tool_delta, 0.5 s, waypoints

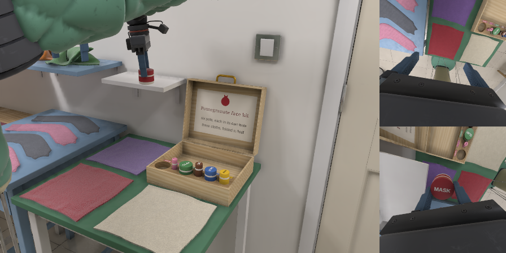R -149 222 1075, 11 99 0, -1 0 -100, 51. L -357 153 965, 0 100 0, 89 0 -46, 110. Base. Camera 1337, 0 37 93, 100 -1 0

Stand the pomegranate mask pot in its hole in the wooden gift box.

R509569594494500553493 L500500500 B500500500
